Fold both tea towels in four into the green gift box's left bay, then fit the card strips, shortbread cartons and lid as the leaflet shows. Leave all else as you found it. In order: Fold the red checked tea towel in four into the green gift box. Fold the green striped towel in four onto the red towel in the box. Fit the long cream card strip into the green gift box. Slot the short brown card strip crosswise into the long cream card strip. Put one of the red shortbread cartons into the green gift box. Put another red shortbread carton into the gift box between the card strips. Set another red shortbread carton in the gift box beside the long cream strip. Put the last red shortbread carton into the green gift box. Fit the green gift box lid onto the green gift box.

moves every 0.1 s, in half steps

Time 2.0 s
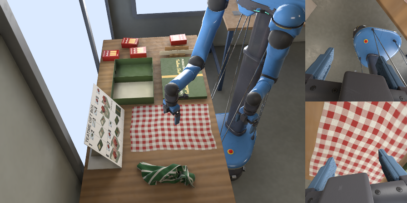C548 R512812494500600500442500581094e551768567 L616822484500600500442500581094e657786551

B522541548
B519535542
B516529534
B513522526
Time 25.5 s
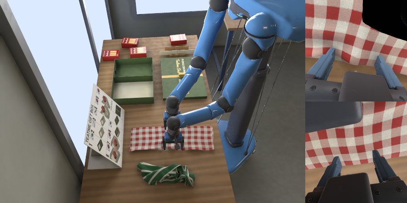C548 R511839501500600500400500499069e553771568 L511844469500600500600500500088e584787501

L500504500500500500490
L502504500500500500490
L502504500500500500490
L500504500500500500490
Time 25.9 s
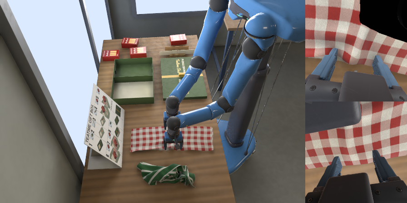C548 R511839501500600500400500499069e553771568 L511844469500600500600500500079e584787501

L500504500500500500490
L500504500500500500490
L502504500500500500490
L502504500500500500490
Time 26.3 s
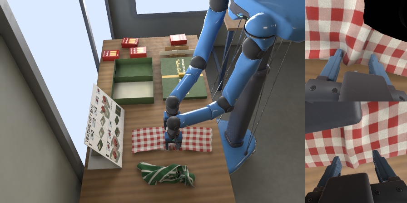C548 R511839501500600500400500499069e553771568 L511844469500600500600500500059e584787501

L500504500500500500490
L500504500500500500490
L502504500500500500490
L502504500500500500490
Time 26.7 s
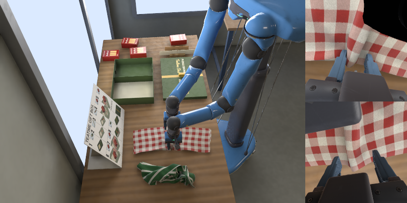C548 R511839501500600500400500499069e553771568 L511844469500600500600500500040e585787501

L500504500500500500490
L500504500500500500490
L500504500500500500490
L500504500500500500490
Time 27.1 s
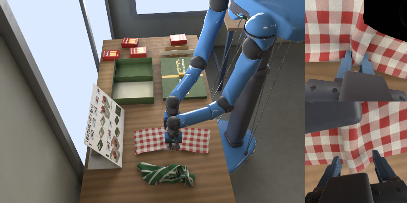C548 R511839501500600500400500499069e553771568 L511844469500600500600500500021e584787501

L500504500500500500490
L502504500500500500490
L502504500500500500494
L502504500500500500494
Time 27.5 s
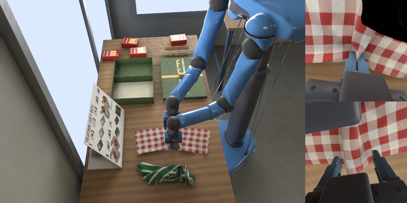C548 R511839501500600500400500499069e553771568 L511844469500600500600500500007e585787501

hold
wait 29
R500502500
R500512500 L502496500
R500524500 L502486500
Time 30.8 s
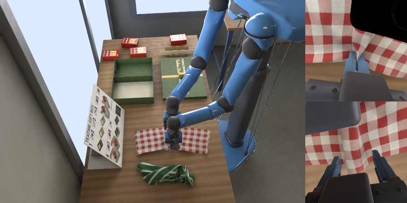C548 R511840501500600500400500499069e553771568 L511844469500600500600500500007e585787501

R500528500 L500478500
R500524500 L500478500
R500514500 L500486500
hold
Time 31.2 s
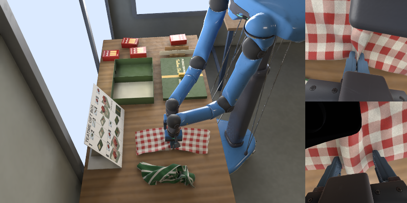C548 R511844501500600500400500499069e553770567 L511840469500600500600500500007e585787501

hold
R501506502500500500490
R501506502500500500490
R501506502502500500490
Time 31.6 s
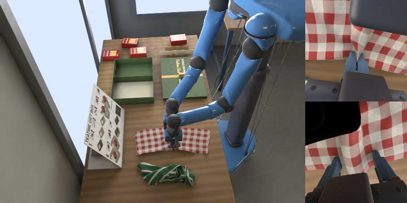C548 R511844501500600500400500499069e553770568 L511840469500600500600500500007e585787501

hold
R502506500500500500490
R500506502500500500490
R500506502500500500490
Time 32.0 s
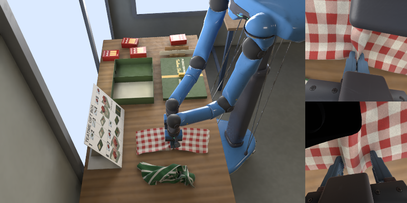C548 R511844501500600500400500499059e553770567 L511840469500600500600500500007e585787501

R500506502500500500490
hold
R501506502500502500490
R501506502500502500490
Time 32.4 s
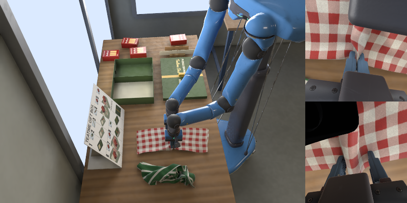C548 R511844501500600500400500500050e553770568 L511840469500600500600500500007e585787501

R501506502502500500490
hold
R500506500500500500490
R500506500500500500490
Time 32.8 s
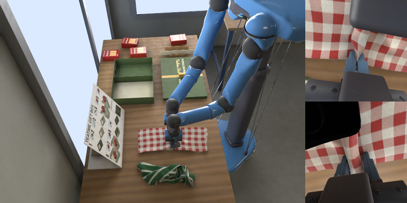C548 R511844501500600500400500500031e553770567 L511840469500600500600500500007e585787501

R500506502500500500490
R500506502500500500490
R500506502500500500490
R501506502500500500490
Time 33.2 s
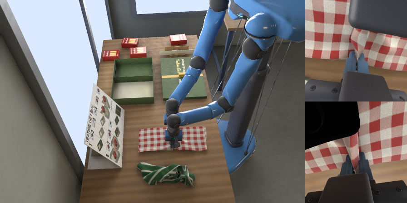C548 R511844501500600500400500500015e553770567 L511840469500600500600500500007e585787501

R500506502500500500492
R500506502502500500493
R500508502502500500494
R501506502500500500494
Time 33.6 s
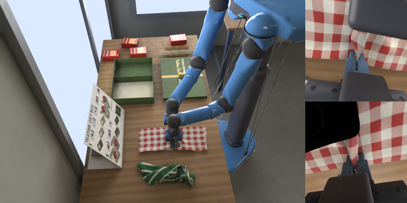C548 R511844501500600500400500500012e552769567 L511840469500600500600500500007e585787501

R501506502500500500494
hold
hold
hold
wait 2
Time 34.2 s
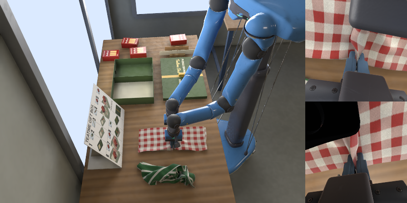C548 R511844501500600500400500500008e553770567 L511840469500600500600500500007e585787501

R496478501499500506500 L494474499500500508500
R489448502497500514500 L488444499498500516500
R484418500495500519500 L484420500497500524500
R481400502495502523500 L481408502496500528500
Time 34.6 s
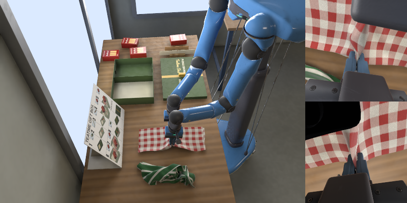C548 R508834501491600498400491500008e556773571 L509829469488599498599512500007e587788502

R481392502494502525500 L479402501497502530500
R480392499496502526500 L480402499497502530500
R478392499496502526500 L478400497497500530500
R478392499495502523500 L478400497495500530500
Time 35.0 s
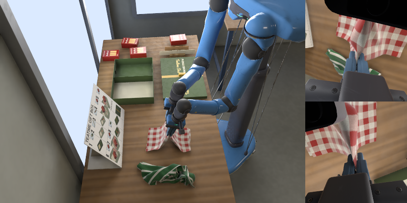C548 R504810501472596494404472503008e558775572 L504807469466594496594534499007e589788502

R480392499495502523500 L478400499495502532500
R480392499496502526500 L479400501497502532500
R480392499496502526500 L480398499497500530500
R479392501494502525500 L479400501495500530500
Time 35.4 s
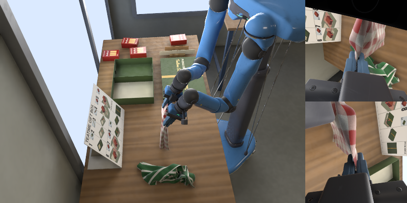C548 R499786501454588490411454505008e558773569 L500785469445583494583555497007e587787501

R473400512495500523500 L471406512496502528500
R465414527497500520500 L464418524497502522500
R453446551 L454448549499500512500
R445480569501500502500 L445480569502500500500
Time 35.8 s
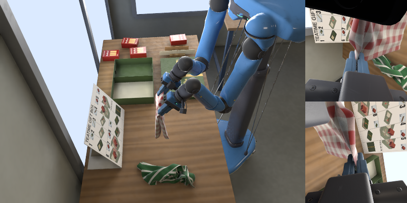C548 R492768507443581488418443507008e556771568 L492768475432573492573568495007e580785500

R441498579504500501500 L441496579503500497500
R440502581504500499500 L442498581503500495500
R442502581 L445500580501500494500
R445500578502500499500 L445498578501500494500
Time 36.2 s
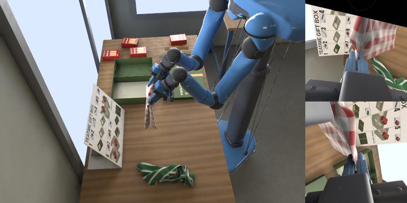C548 R479768525443582490418444505008e550774576 L479767493435576494576565496007e570782505

R445500578505500497500 L445498578503500495500
R443502577505500497500 L443498577503500495500
R443502577 L443498577503500495500
R443500579502500499500 L443498579503500497500
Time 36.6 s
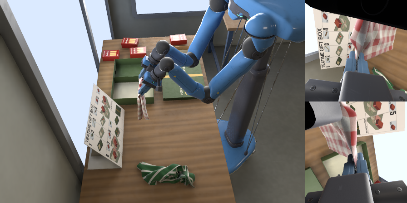C548 R466768542445583492417445503008e544774584 L466767510439579495579561498007e559777512

R443500579505500497500 L445498580501500496500
R443500579 L445496578501500494500
R445500580504500499500 L445496578503500495500
R445500578504500499500 L445498578503500495500
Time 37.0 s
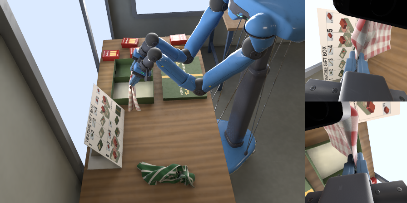C548 R453769560447584494415447502008e537773591 L454766528442582496582558499007e549769520

R443500577502500499500 L445498578503500495500
R443500577502500499500 L445496578503500495500
R443500579505500497500 L443496579503500497500
R443500577 L443496579503500497500
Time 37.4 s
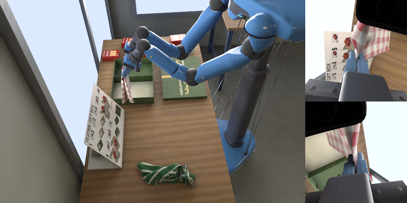C548 R441769577449586496414449500008e529770598 L441766545446584497584554500007e539758529

R443500577504500499500 L445498578503500495500
R446500576504500499500 L448498574503500495500
R455500563 L455496563503500497500
R468500548502500499500 L464496547
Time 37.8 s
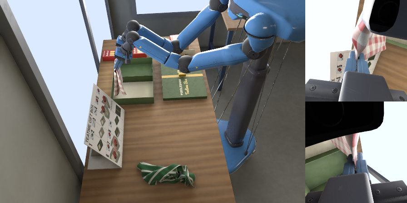C548 R429769594450586498414450499008e522766605 L430766562450586498586550502007e531742538

R483498527 L482498525
L497498505
hold
L501498496500500498500
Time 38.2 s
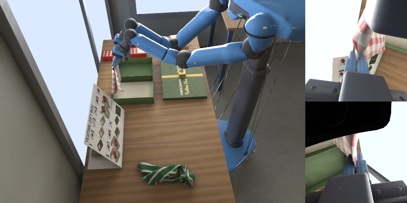C548 R426769597450587499413450498008e520764607 L427766565449586499586551502007e529737539

R500498498
hold
hold
hold
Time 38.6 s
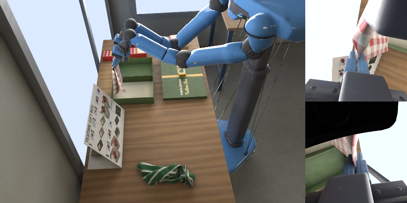C548 R426769597450587499413450498008e520764607 L427766565450587499587550502007e529737539

R502498500
R504498501
hold
hold
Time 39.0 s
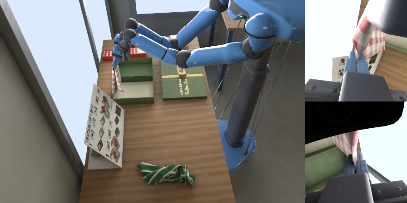C548 R427769597450587499413450498008e521765607 L427766565450587499587550502007e529737539

hold
hold
hold
hold
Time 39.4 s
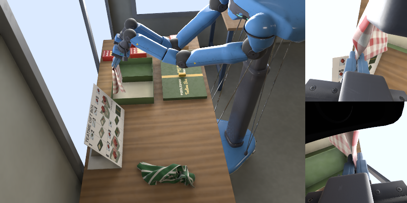C548 R427769597450587499413450498008e521765607 L427766565450587499587550502007e529737539

hold
hold
hold
hold
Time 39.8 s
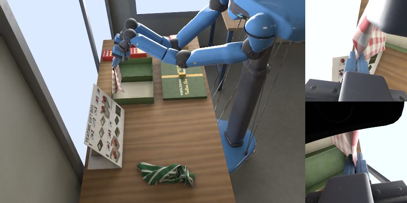C548 R427769597450587499413450498008e521765607 L427766565450587499587550502007e529737539

hold
hold
hold
hold
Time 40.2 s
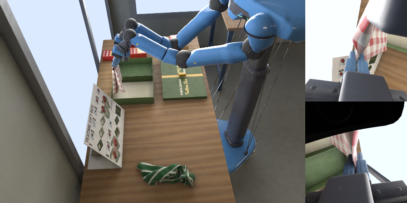C548 R427769597450587499413450498008e521765607 L427766565450587499587550502007e529737539

hold
hold
hold
R498520510 L498520510
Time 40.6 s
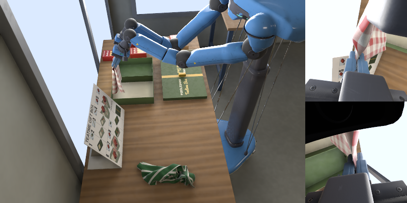C548 R427769597450587499413450498008e521765607 L427766565450587499587550502007e529737539

R494540519 L495540519
R489548522500500502500 L489546520501500504500
R481544518499500506500 L481544518501500513500
R473538510500500510500 L471540510503500521500
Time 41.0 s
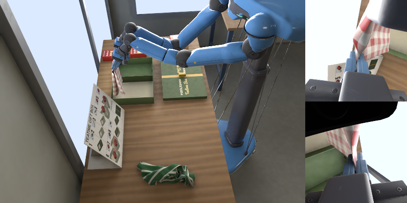C548 R424779601449586498414449499008e523768609 L424775569447585499585553502007e530737541

R463532502501500513500 L463534502505500532500
R457528498501500515500 L457528498506500536500
R457526498500500516500 L458528496506500536500
R461524499499500514500 L462524497506500534500
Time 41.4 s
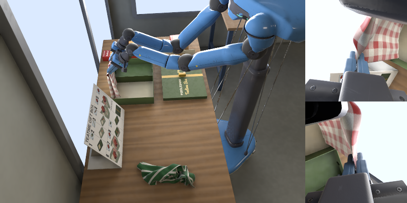C548 R415786601440580499420440498008e524768610 L415782569428569502569572505007e532744539

R473522500500500510500 L471522500506500526500
R510516502500500498500 L510518500500500500500
R549514501501500486500 L551514502496500472500
R574514501501500478500 L577512504494502454500
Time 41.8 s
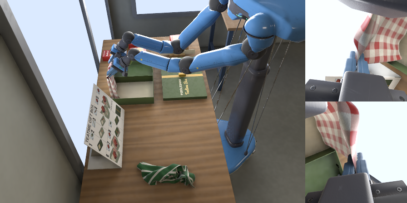C548 R416790601441581499419441498008e526770610 L417787569428569503569572506007e534747539

R588520502500500471500 L592520503493502443500
R592540501501500467500 L598542500492502445500
R591564498502500466500 L599568498495500450500
R585586497501500467500 L593592497497500458500
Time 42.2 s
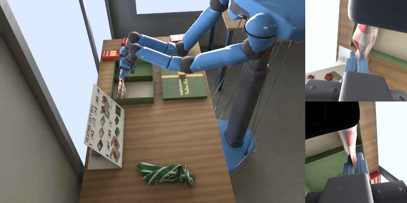C548 R436799601461592499408461498008e533775610 L438796569460591500591540502007e535748540

R579596496500500471500 L585602495499500467500
R576600493500500471500 L581606494501500469500
R576598493500500471500 L581606494500500471500
R575596495500500473500 L581604494500500473500
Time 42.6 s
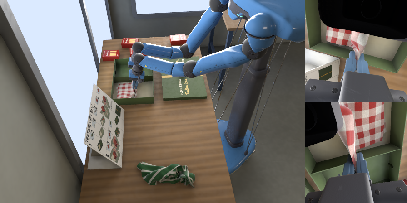C548 R451818600479598500402479498008e541780610 L453817568479598500598521502007e540755538

R573594496500500473500 L579602496502500474500
R562580498501500478500 L566586497501500478500
R548562499500500484516 L550566495500500484517
R527532498500500492500 L527534498500500490500
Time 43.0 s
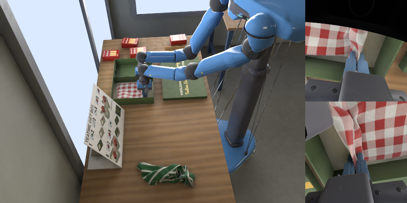C548 R466839599498600500400498498008e546782611 L470839567498600500600502502007e542757538

L508510500
R502502500500500498500
hold
hold
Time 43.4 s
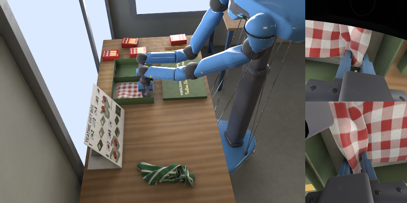C548 R468841599500600500400500498024e547782611 L471840567500600500600500502024e542757538

R500498500
hold
hold
hold
R500472500499500506500 L500472500
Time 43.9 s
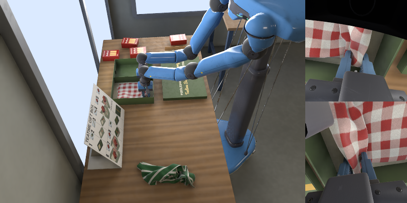C548 R468840599500600500400500498024e547782611 L471840567500600500600500502024e542757538

R500440500497500512500 L500440500
R500416500498500516500 L500414500
R500404500498500518500 L502402499
R502414499498500516500 L502414499
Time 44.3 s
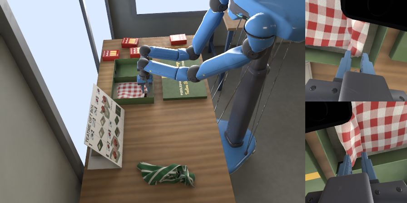C548 R467823599488599498401488498024e551784611 L471823567500600500600500502024e545761536

R500438500497500512500 L500438500
R498468500499500506500 L498466501
L498488501
R500500500
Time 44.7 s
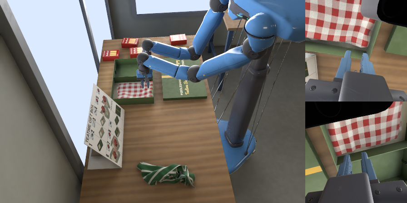C548 R467815599483598498402483498024e552784611 L471815567500600500600500502024e545761536

hold
hold
B500505499
B499513498
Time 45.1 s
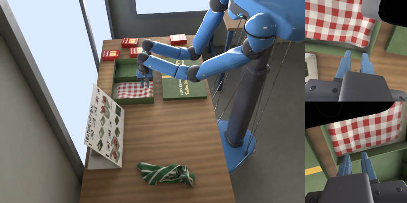C548 R468815599483598497402483498024e552784611 L472815567500600500600500502024e545761536

B498521497
B498529497
B498538496
B497545495
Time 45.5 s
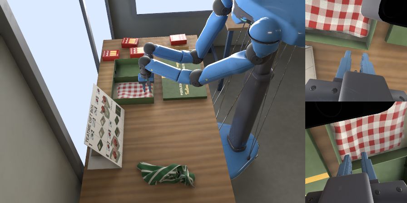C548 R471815589483598497401483500024e556784599 L475815557500600500600500501024e548761525

B497550494
B497555494
B496558493
B496560492
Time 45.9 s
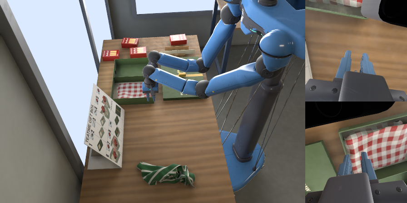C548 R478815568483598498401483501024e563784577 L481815536500600500600500499024e554761503

B496562493
B496562493
B496561493
B497558493
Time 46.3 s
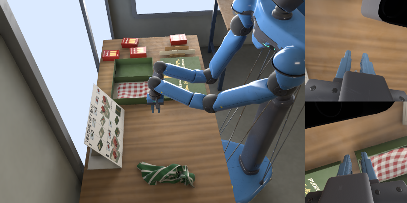C548 R485815547483598499402483503024e571784552 L488815515500600500600500497024e560761478

B497553494
B497548494
B497543495
B498536496
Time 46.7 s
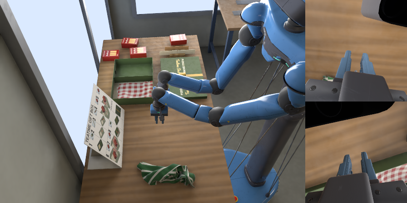C548 R492815525483598499402483505024e577784532 L494815493500600500600500495024e565761457

B498527497
B498519497
B499511498
hold
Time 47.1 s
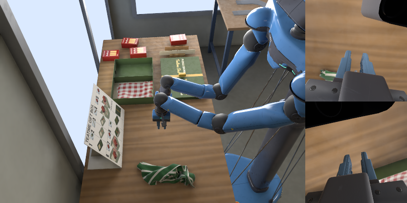C548 R494815517483598499402483506024e579784523 L496815485500600500600500494024e567761449

hold
hold
hold
hold
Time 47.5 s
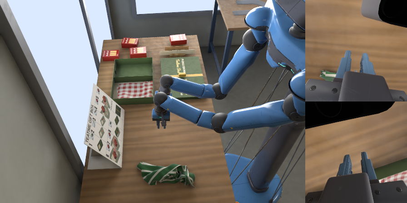C548 R494815518483598499402483506024e579784523 L495815486500600500600500494024e566761449

hold
hold
hold
hold
